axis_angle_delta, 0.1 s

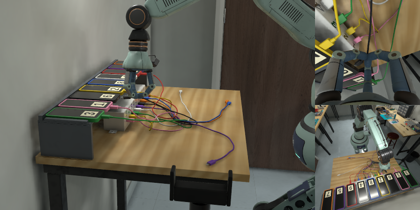R 571 138 109, -1 20 -98, -51 84 17, 0, tips 0 -9 133, 6 4 132, -4 4 133. Base. Camera 321 1302 474, 15 -94 -31, -99 -16 1

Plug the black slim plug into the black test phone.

position: 0.4 0.1 0.0; rotation: 0.91 0.25 0.32 2.0; gripper: 1.0; thumb: 0.0 1.6 -1.3; index: -1.8 -1.1 -1.8; middle: 2.1 -1.3 -2.1
